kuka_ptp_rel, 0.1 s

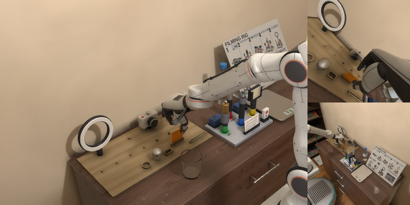R joints -7 6 124 -74 17 61, 642 25 906, 14 -20 -97, 99 2 14, 25, tips 21 34 176, 22 99 178, 9 62 106, -14 57 94, -30 55 84. Torso joints 442. Base. Camera -320 829 1862, 67 -49 -55, -62 -78 -7

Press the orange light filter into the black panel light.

PTP_REL {A1 0.08, A2 0.34, A3 0.06, A4 -1.33, A5 -0.22, A6 1.44}
GRIP(23.5)
SET_thumb({thumb_x -0.1, thumb_y 3.1, thumb_z 0.0})
SET_index({index_x -0.3, index_y -2.6, index_z 0.0})
